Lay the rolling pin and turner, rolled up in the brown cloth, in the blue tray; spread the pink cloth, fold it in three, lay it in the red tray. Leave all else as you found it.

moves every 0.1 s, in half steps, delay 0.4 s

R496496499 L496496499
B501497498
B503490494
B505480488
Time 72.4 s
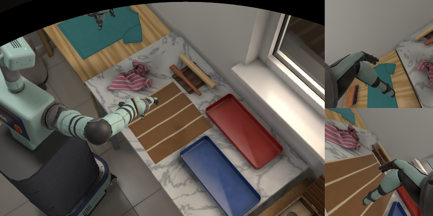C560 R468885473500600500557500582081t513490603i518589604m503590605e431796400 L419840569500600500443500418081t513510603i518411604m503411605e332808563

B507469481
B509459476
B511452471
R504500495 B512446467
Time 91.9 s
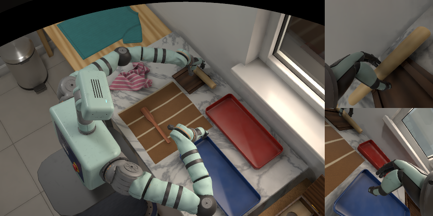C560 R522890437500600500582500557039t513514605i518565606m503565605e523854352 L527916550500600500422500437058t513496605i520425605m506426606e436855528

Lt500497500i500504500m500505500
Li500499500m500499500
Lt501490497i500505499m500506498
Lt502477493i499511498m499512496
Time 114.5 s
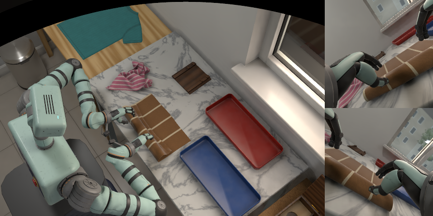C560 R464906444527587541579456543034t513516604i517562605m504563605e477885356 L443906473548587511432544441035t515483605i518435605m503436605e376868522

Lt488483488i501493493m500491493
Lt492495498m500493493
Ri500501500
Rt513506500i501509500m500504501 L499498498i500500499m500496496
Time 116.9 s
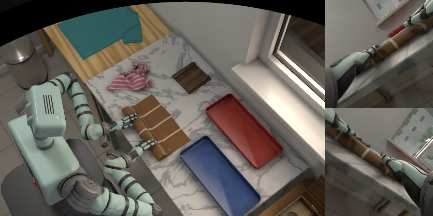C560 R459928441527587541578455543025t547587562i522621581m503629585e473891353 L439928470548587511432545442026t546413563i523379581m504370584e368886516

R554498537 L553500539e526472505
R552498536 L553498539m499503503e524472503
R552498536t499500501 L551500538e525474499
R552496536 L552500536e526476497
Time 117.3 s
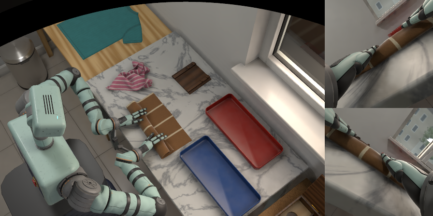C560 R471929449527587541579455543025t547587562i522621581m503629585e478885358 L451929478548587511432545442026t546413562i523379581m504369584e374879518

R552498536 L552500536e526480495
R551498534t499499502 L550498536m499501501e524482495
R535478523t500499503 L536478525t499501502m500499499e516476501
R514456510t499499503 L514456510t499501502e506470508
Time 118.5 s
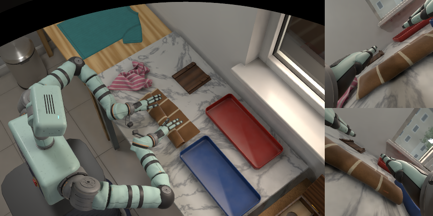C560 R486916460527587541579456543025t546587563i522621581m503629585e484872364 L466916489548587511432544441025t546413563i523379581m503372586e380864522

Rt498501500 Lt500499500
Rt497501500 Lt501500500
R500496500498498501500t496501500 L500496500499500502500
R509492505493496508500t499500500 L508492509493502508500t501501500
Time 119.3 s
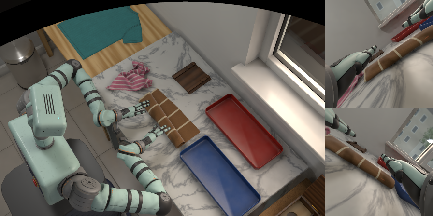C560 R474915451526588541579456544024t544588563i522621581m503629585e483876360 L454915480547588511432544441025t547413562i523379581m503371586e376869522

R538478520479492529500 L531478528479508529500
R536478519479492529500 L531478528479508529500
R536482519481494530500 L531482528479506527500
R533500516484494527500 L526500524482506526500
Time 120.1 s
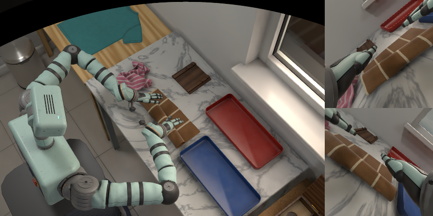C560 R488909459486598515582503558025t547587562i522621581m503629585e489855365 L466910491509598482418497443025t547413563i523380581m503371585e381846525

R455522468e499508483 L453522469
R443508460 L440508462
R436500456 L438500457e481498509
R438498457 L436500456e483498509
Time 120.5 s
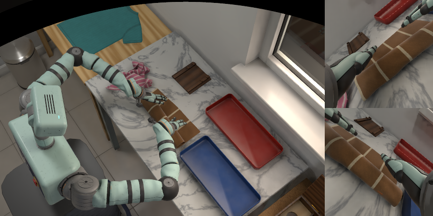C560 R490918460474596508578516560025t547587562i522621581m503629585e488857369 L468918493498596474417484447025t547413563i523380581m503371585e384849523

R439498459 L440498457502500501500
R449492466504502495500 L452492465506500495500
R464480479508502488500 L466480473508498488500
R478470489512504481500 L482470484514494481500
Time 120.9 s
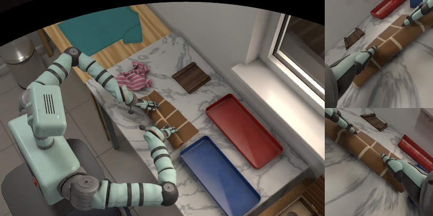C560 R479921452475596507579516559025t547587562i522621581m503629585e488858363 L457921485498596473417483447025t547413563i523379581m503371585e379850525

R488466499518506474500 L495466490518494476500
R489470501519508470500 L497472491519494472500
R488482499519508470500 L493482488521492471500
R479506492519508470500e486546504 L486504483521492471500e508550486
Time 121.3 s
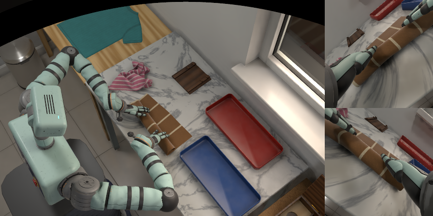C560 R469919445479597511580511559025t547587562i522621581m503629585e488860359 L446919478503597477417490445025t547413563i523379581m503371585e376851527

R470524487521508471500 L480524477521492471500e506570481
R469534485521508471500 L474536476521492471500e491594472
R469540485519506472500 L474540476519494472500e476606468
R478546489512504481500 L482546482512496481500t500500499e471588471
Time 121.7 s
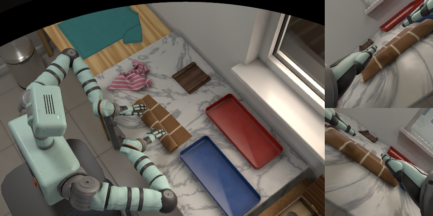C560 R467913445501597525583485554025t547587562i522621581m503629585e487864359 L446913477524597492421514441025t547413563i523380581m503371585e376855526

R492550498505502489500 L493550494507498490500e475560478
R515538513 L516538511e483532487
R536520525 L534522525e497504497
R547508533 L547508533e513482504
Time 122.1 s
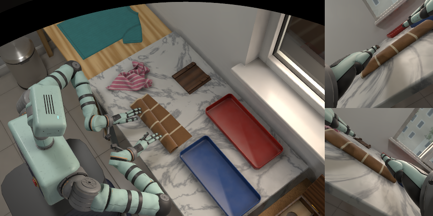C560 R462920443522589539580460546025t547587562i522621581m503629585e481879359 L442920472544590507430539441025t547413563i523380581m503371585e374874521

R552502534 L552502536e523472507
R552500534 L553500539e527470506
R552498536 L553498539m500501502e528472504
R554496537m500499502 L552498536e527474502
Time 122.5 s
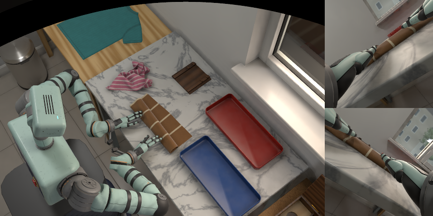C560 R465928445527587541578456544025t547587562i522621581m503629585e480881361 L445928474548587511432544442025t546413562i523380581m503371585e371882518

R554496537 L552498536m500502503e525476499
R552496536 L552496536e526476497
R552496536m500498503 L552496536m500503503e526478495
R552498534 L552496536e527480493
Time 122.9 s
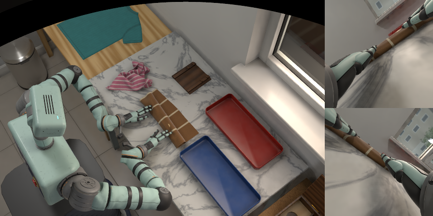C560 R477929453527587541578455544026t547587562i522621581m504630584e483875365 L457929483548587511432545442026t547413562i523380581m504370584e376876519

R549494533 L550494536m500501501e527482493
R536476525m500497503 L536476525m499502503e519478499
R517456511 L517456511e508472507
R490442493502500501500 L490440493m500501501e496470513
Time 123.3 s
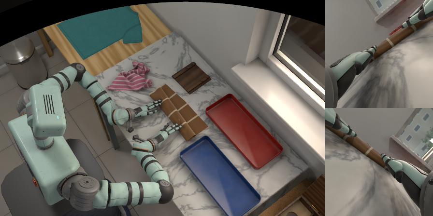C560 R489929462527587541578455544026t547587562i522621581m504630584e484870371 L469929491548587511432545442026t547413562i523380581m504370585e381871518

R465438477m500501498 L464438475m500500499e485476516
R440454457 L440456457m500500499e477494514
R422476446 L424476446m500501500e472514510
R425488449m500501499 L425488449m500497496e476524505
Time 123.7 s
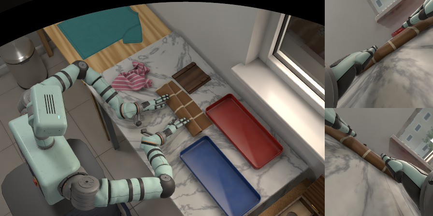C560 R497925467527587541578456544024t547587562i522621581m504627588e486865374 L477925497548587511432544442025t547413562i523380581m503372587e385866519

R439492459 L439492459e481522501
R465496477 L464494475
R486498492
hold
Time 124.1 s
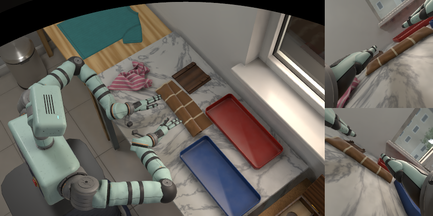C560 R485915459527587542578455544025t547587562i522621581m504628586e487863368 L466915489548587510432545442023t547413562i523380581m503375590e380864522

Lm500501500
R502496501498500501500 L501496502499500502500m500497497
R516490509491498508500 L513490512495502511500
R532482518487496517500 L530484526490504520500
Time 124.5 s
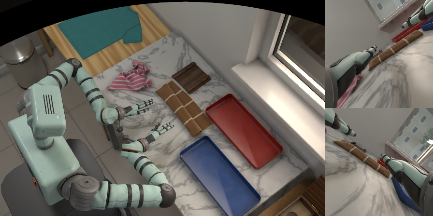C560 R477915454527587541578455544025t547587562i522621581m504629585e486866365 L457915483548587510432544442024t547413562i523380581m503374589e377868522

R545476526481496523500e517432513 L542478533486504525500m500500499e521434508
R552474530478494527500e513426520 L549474539483506528500m500500499e526426505
R554472530478494527500e508432523 L550472542483506530500
R554470530478494527500e502440528 L551470540483506530500m500501500
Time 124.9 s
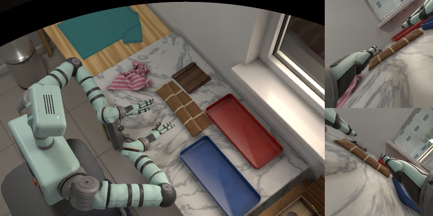C560 R479914454524589539579459545025t547587562i522621581m504629585e487864365 L459914484545589509430541441024t547413562i523380581m503373588e377865523

R554470530478494527500 L551470540483506530500m500497496
R553472532478494527500 L551470540483506530500
R553474532478494527500 L552472542483506530500
R552476530478494527500 L551478540483506530500
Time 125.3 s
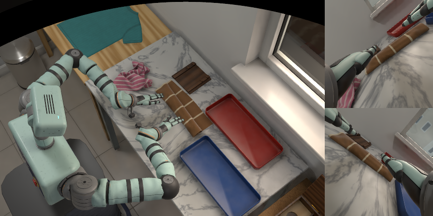C560 R489910461505597524583482553025t547587562i522621581m504629585e490850369 L469911492525597497422518441024t547413562i523380581m503374590e382851524

R543498525480494525500 L540498533483506528500
R532524518482494524500 L529522523484506525500
R519542508486496519500 L514542515488504519500
R506546502490498514500 L502548507491502516500m500501500
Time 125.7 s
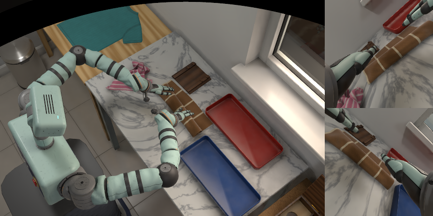C560 R501905467484598507581509558025t547587562i522621581m504629585e488841378 L480905501501598483418491444024t547413562i523380581m503374590e391842519

R492532493489498516500 L489532495489502516500m500497496
R482512484488496519500 L475512486487504517500
R473494478486496521500 L464494479486504521500
R468484474484496520500 L459484475487504523500m500497496
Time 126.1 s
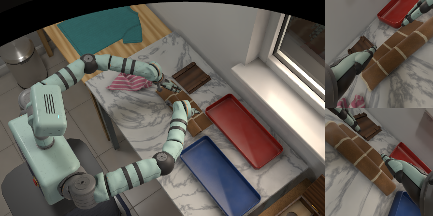C560 R508909472466594492575532558025t547587562i522621581m504629585e484846390 L487909507481594471420468450024t547413562i523380581m503374589e402847510

R462484472487498517500 L454484472488502519500m500501500
R455488468490498514500 L449488466492502514500m500500499
R449490462 L442490462496502507500m500496495
R442494458 L437494459m500495494
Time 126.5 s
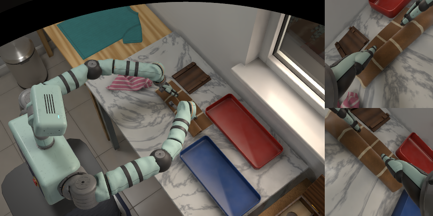C560 R505913469453587483568548556025t547587562i522621581m504629585e482850395 L482913504468587462424452456024t547413562i523380581m503373589e404851506

R436496454e519482449 L435496458m500496494
R434496454i500499501 L435496458m500499498
R436496456 L436496456m500500499e467484526
R438498457 L438498457m500500499
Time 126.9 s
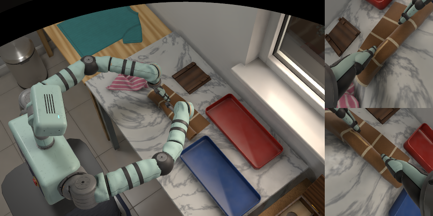C560 R496911462446580476562558553025t547587562i522621581m504629585e485848389 L472911497458581458428442460023t547413562i523380581m503375590e399849512

R438498457 L438498457m500500499
R437496459 L439496459m500496495
R446492463502500499500 L444492463501498498500m500495493
R457486470506502493500 L455486468504498493500m500495493
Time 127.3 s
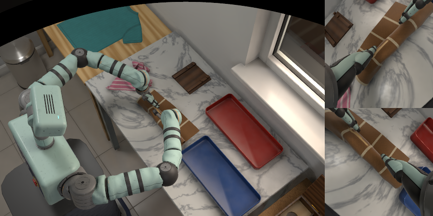C560 R482911452446581476562558553025t547587562i522621581m504629585e489843377 L458911488459581458428443460024t547413562i523380581m503374589e389845520

R473478484511504483500 L477476481511498484500m500500499
R490470497516504475500 L494470492518496476500
R498468501519504472500 L501468498519494472500
R496472501519504470500 L501472496519496470500m500497496
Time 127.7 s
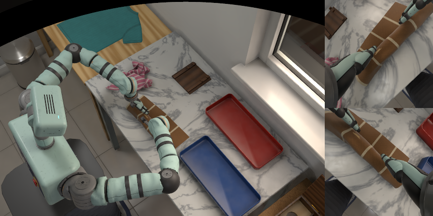C560 R469910444446581477562557554025t547587562i522621581m504629585e490841370 L445911479460581458428443460024t547413562i523380581m504373588e383842524

R492488500521506473500 L496488493519496470500m500496495
R490504497522506473500 L493504489519494470500
R487512496522506473500 L491514489517494470500
R487516496522506473500 L491516489517494470500
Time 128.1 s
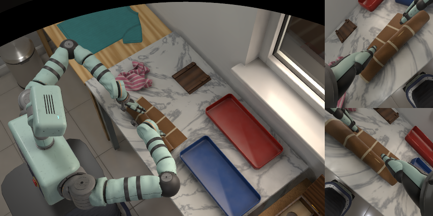C560 R467905442461591488572539557025t547587562i522620581m504629585e490836365 L443905477475591467422461452023t547413562i523380581m504375591e379837526

R485518495523506471500 L491516489517494470500
R485516495523506471500 L491516489517494470500m500501500
R484516497522506473500 L491518487517494470500m500497496
R487518496522506473500 L491518487518494468500
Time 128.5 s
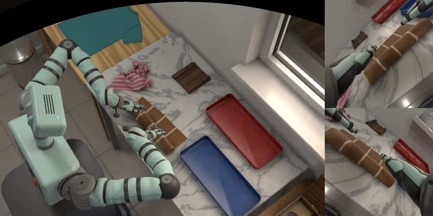C560 R466906443481598505580513558025t547587562i522620581m504629585e490838364 L443906476498598480418487445024t547413562i523380581m504374589e378840527

R487518496523506471500 L491518487518494468500
R487518496521506473500e483588501 L491518487517494470500m500497496e491586483
R487516496519506477500e478590491 L493516489516494473500e480590482
R488514497516504480500e477576487 L493514494513494479500m500501500e478576481
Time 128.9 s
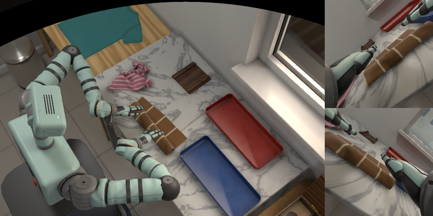C560 R463910443502597523583486554025t547587562i522620581m504629585e490848366 L442910474522597494420514441023t547413562i523380581m504375591e379850526

R494508498508502488500e484544491 L495508496508496488500m500497497e484542489
Re495514496
hold
Lm500500499
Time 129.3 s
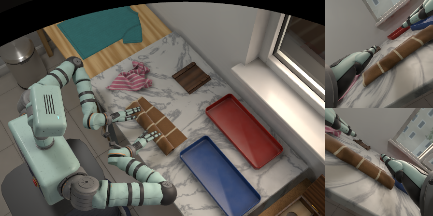C560 R462913443521590538580462546025t547587562i522620581m504629585e487866366 L442914472543590507429538441024t547413562i523380581m504374589e378867522

R502502501 L502500501m500500499
R514518508e497508495 L514518510e494506500
R528538519e491520489 L528538519m500501500e487518496
R524548518e486530490 L524548518m500497496e485526494
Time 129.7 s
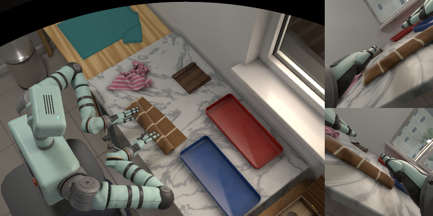C560 R461915443526587541578456544025t547587562i522620581m504629585e485872365 L441915472548587511432544441025t547413562i523380581m504372587e376873521

R516548511e484532489 L516548511e492522491
R519536512e490524493 L519536514e504506495
R528522517e499504504 L528522519e513490500
R538514526e506486514 L538514526m499500500e518480501
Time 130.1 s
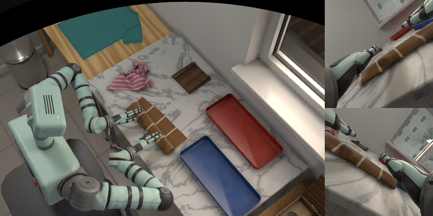C560 R465919445526588541578456544025t547587562i522620581m504629585e484874363 L445919474547587511432544441023t547413562i523380581m504375590e375875520

R547506533e510478522 L547510533m499501500e522474502
R550502536m499498502e510476522 L552506536m499502501e524474503
R552500536m499499502e510476524 L550504536m499502501e523476500
R552498534e508478523 L550502536m499502501e523476499
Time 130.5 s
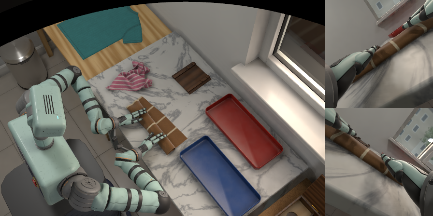C560 R470928448526587541578456544025t547587562i522620581m504629585e482878362 L450927478548587511433545441026t547413562i523380581m504370585e375877519

R551496534e506480523 L550502536t499500501m499502501e524478497
R551498534m500499501e505482526 L551502534m499501499e524480495
R549496533e503482526 L549498533t501501501m499501498e523482492
R538484526t499500501e504480520 L540486528t498499501m500500499e518480497
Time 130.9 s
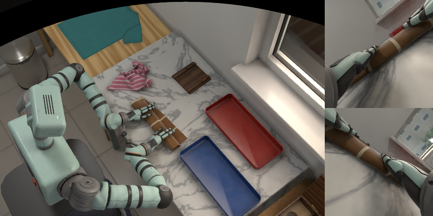C560 R481929456526587541578456544025t547587562i522620581m504629585e484873367 L461929485548587512433545441026t547413562i523380581m504370584e380872519

R526468518e507476512 L527470521t499500502m500499498e512476501
R505448504e509472498 L505450504e501470511
R481436488e510472486 L481436486e491468516
R453448467e507486477 L453446467t501500500e481484515
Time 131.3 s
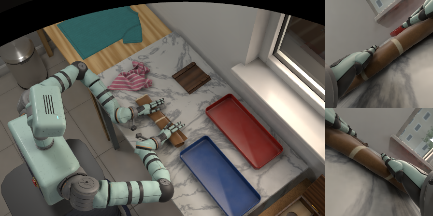C560 R492929464526587541578456544025t547587562i522620581m503628586e485869372 L472929493548587511432544441024t547413561i523380581m503372587e385868518

R433466453e502504473 L434466455e475502514
R432480455e498514479 L434480454t500500499e479512508
R444490463e496518484 L445488461t498499500e484516504
R469496478e496512493 L467494478t499500500
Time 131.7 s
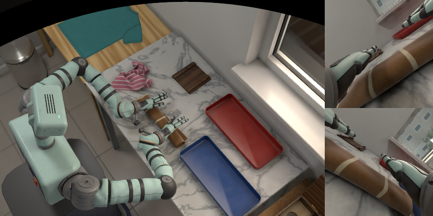C560 R494920465526588541578456544025t546588562i522620581m503628586e487863371 L474920494548587510432544441025t547413563i523380581m503371585e385862520

R490498493e498504499 Lt495498500
Re499500502 Lt499500500
Lt501500500
R496502499 L499502498
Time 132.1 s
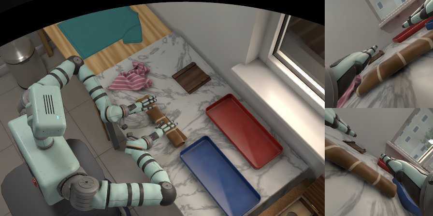C560 R480914456526587541578456544024t546588563i522620581m503628586e487865366 L461915485548587511432544441025t548413563i523380581m503371585e380863522

R497528497 L497528497
R497554497e489528507 L496554499
R498558499e488528511 L498558499t501500500
R505548504e490522512 L505548504
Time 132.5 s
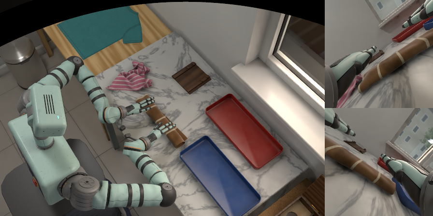C560 R479915455526588541578456544024t546588563i522620581m503628586e487866365 L459915485548587511432544441024t545412563i523380581m503371585e379864522

R525530516e497504516 L525530516t501500500
R543512530e501488523 L543512530
R552506536e502482528 L552504536m500502502
R556502537e502482528 L556502537t499500500m500502503
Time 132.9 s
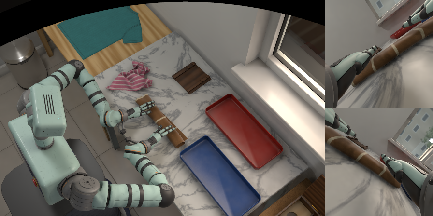C560 R479924455526587541578456544024t546588563i522620581m503628586e485870366 L459924485547587511432544441025t547413563i523380581m503371585e379869520

R556500537e502484530 L555500539m500502503
R554496537t501500500m500498503e502484530 L551494538
R540480526m499497503e504480520 L540480528
R525458516e508470509 L524460518t498500501m500500499
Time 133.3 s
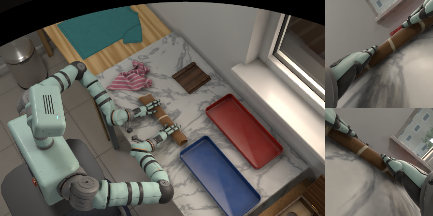C560 R487929461527587541578456544026t546588563i522621581m504630584e485869371 L468929490548587511432544441026t548413562i523379580m504370584e383868519

R508434500498500501500m500499500e513452498 L503434505501502504500
R495418488490500505500m500502498 L486418498500502513500t500499500m500499499
R492420479478498510500 L477420500497502524500e497418518
R493430475471496514500 L474430503497502532500e501410511
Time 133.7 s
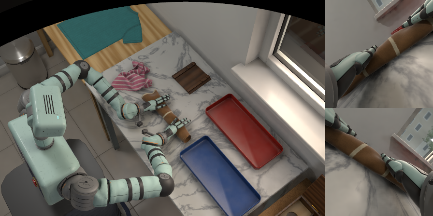C560 R498928468526588541578456544025t547587562i522620581m504628586e485865376 L479928498547587511432544441025t547413562i523379581m504372587e388864517

R493436473466496517500 L474436505497502537500
R493438473466498517500 L474438505495504538500
R495444476470498516500 L474444505496504534500
R494454479475498514500 L477452501496502528500
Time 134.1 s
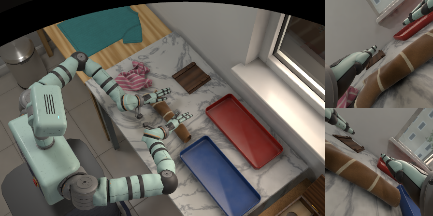C560 R499913467522592533580463548025t547587562i522620581m503629586e489852374 L477913499539592509428537442025t547413562i523379581m504371585e387851521

R495470488485498508500 L487470500497502518500
hold
hold
R498498499498500499500
